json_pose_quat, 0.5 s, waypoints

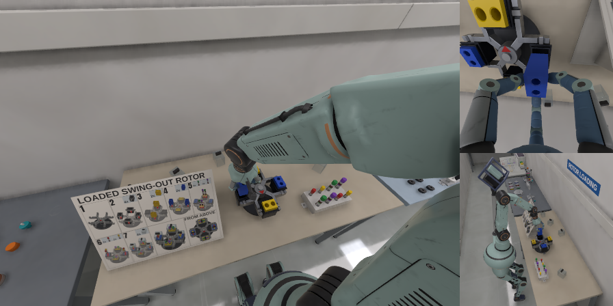R 352 55 184, 23 -12 -97, 50 86 1, 38, tips 0 -26 146, 24 14 146, -24 14 146. Base. Camera 51 189 683, 66 -19 -73, -27 -96 0
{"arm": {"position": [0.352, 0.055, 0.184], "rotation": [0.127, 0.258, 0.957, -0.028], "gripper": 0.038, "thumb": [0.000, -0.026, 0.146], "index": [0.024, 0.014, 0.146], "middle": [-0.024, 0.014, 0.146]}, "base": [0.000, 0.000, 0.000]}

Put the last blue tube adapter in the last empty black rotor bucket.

{"arm": {"position": [0.352, 0.055, 0.174], "rotation": [0.119, 0.261, 0.958, -0.024], "gripper": 0.023, "thumb": [0.000, -0.020, 0.144], "index": [0.016, 0.009, 0.143], "middle": [-0.018, 0.009, 0.144]}}
